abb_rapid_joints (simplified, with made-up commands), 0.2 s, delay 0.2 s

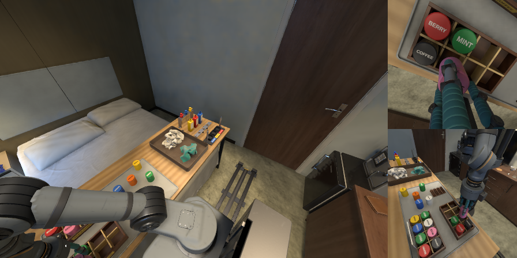R joints -25 -30 40 113 -8 31 -23, 401 353 153, 0 0 -100, 94 -34 0, 50. Torso joints 847. Base. Camera -9 101 910, 46 -61 -65, -79 -61 0
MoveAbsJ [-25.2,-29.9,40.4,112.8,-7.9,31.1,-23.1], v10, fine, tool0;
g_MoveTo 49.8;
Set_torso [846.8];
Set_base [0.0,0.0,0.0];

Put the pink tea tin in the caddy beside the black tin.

MoveAbsJ [-24.9,-30.4,48.7,111.9,-5.9,22.2,-21.1], v200, fine, tool0;
g_MoveTo 40.9;
Set_base [0.0,0.2,0.0];
